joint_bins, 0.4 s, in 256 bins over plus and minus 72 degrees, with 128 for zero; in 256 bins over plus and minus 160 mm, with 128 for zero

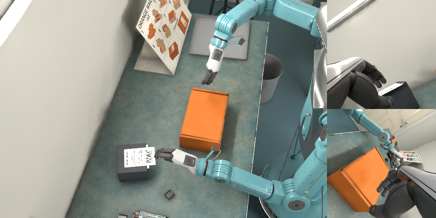R joints 98 35 -76 100 90 -60 -31, 551 -47 952, 31 2 -95, 0 100 2, 32, tips 15 23 125, 21 70 125, 4 70 125. L joints 21 16 5 106 21 -23 10, 651 306 888, 81 -17 -56, -58 -19 -79, 32, tips 15 -23 124, 21 -70 125, 5 -70 125. Torso joints 206. Base. Camera 429 959 2114, 18 -57 -80, -97 -24 -5

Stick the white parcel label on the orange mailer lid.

128 128 128 128 128 128 128 84 128 128 128 128 128 128 128 128 128 137 126 124 116 127 132 127 57 128 124 128 128 132 128 128 131 128 128 128 128 128
